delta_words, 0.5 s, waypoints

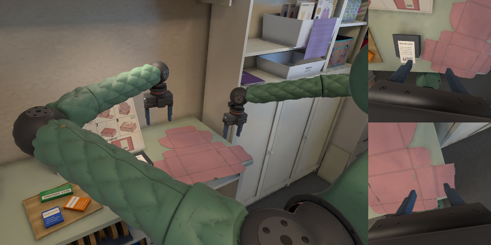R 267 675 1103, -5 100 -3, 91 5 41, 69. L -84 525 960, 2 100 0, 93 -2 38, 83. Base. Camera 782, 2 49 87, 100 -4 0

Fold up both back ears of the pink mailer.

R left 33 down 58 away 61 tipaway 0 close 9 L right 18 down 105 away 51 tipaway 1 cw 2 tipright 1 close 12 B500500500
